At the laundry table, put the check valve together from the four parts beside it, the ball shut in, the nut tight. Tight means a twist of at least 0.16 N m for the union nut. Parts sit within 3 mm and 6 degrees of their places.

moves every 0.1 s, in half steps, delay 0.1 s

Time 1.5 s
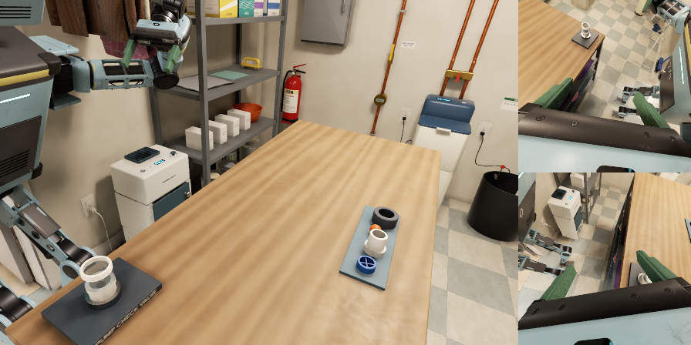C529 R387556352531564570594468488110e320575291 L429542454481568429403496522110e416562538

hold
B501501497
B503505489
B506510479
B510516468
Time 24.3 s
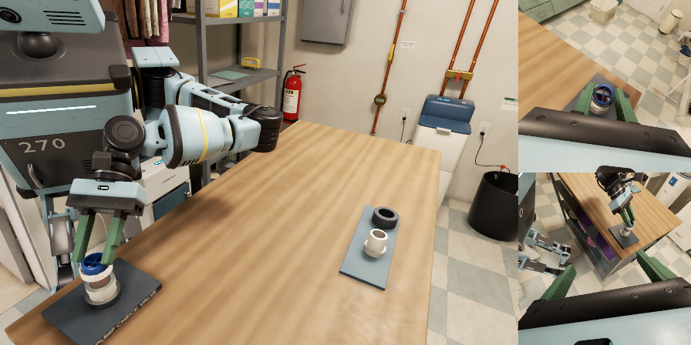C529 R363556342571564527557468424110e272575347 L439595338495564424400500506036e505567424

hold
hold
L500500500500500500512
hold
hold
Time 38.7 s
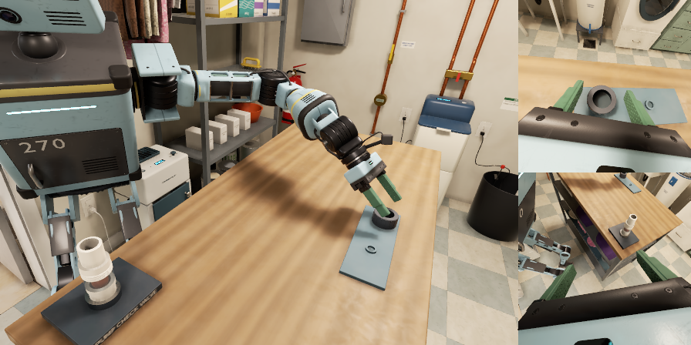C529 R363556342571564527557468424110e272575347 L586606401559564451436500423074e513559493

hold
hold
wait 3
L500516500
L500532498
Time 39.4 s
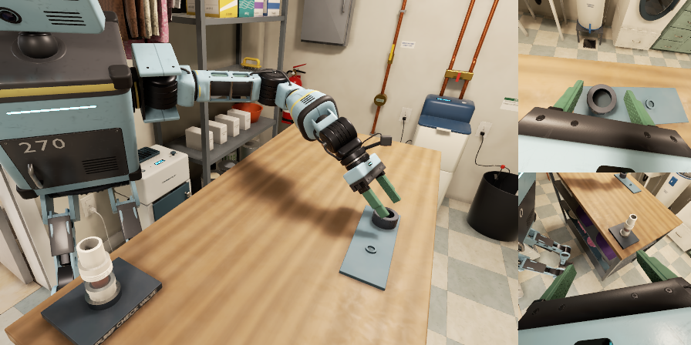C529 R363556342571564527557468424110e272575347 L585607401559564451436500423074e513559493

L500536498
L500528500
L500520500
L500510500
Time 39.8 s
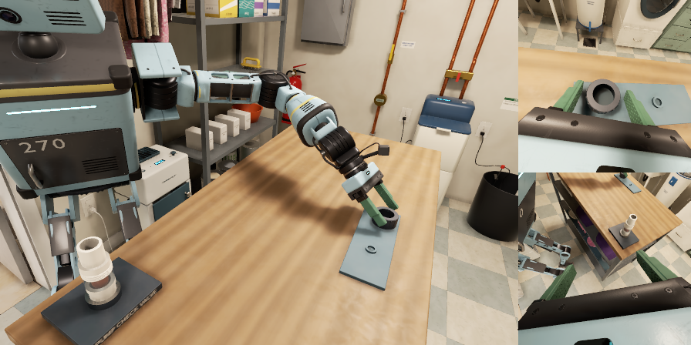C529 R363556342571564527557468424110e272575347 L585613401559564451436500423074e514561492

L500504500
hold
L500500500500500500460
L500500500500500500460
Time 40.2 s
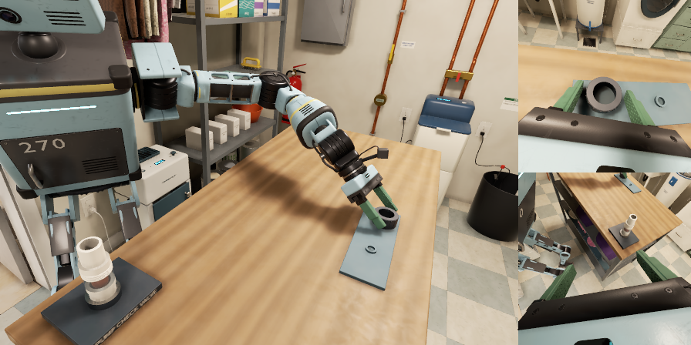C529 R363556342571564527557468424110e272575347 L585615401559564451436500423074e514561492

L500500500500500500460
L500500500500500500490
L500500500500500500490
L500500500500500500490
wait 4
L500478500
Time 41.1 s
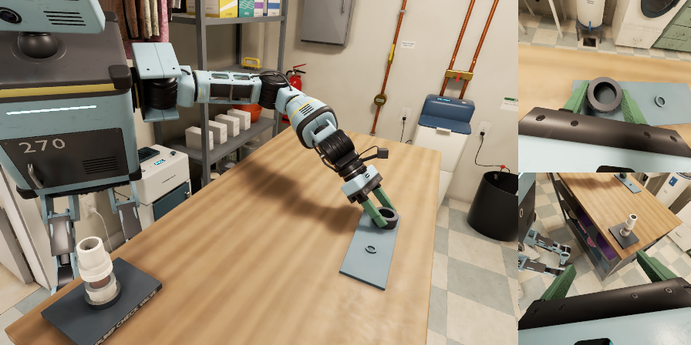C529 R363556342571564527557468424110e272575347 L585615401559564451436500423057e514561492

L500452500
L500422502
L498402500
L494394498
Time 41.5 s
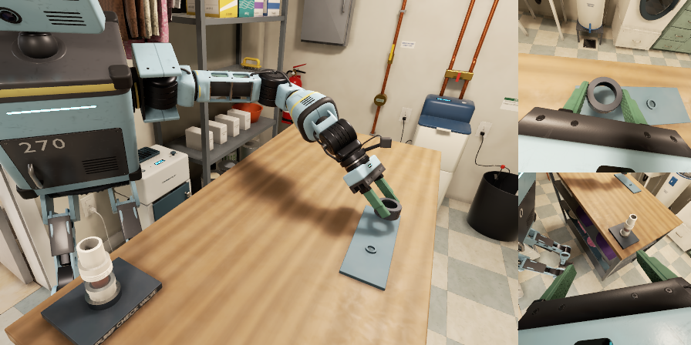C529 R363556342571564527557468424110e272575347 L585605401559564451436500423057e513559493

L484398492500502502500
L456416479500508502500
L429436467500514500500
L411462461500516498500
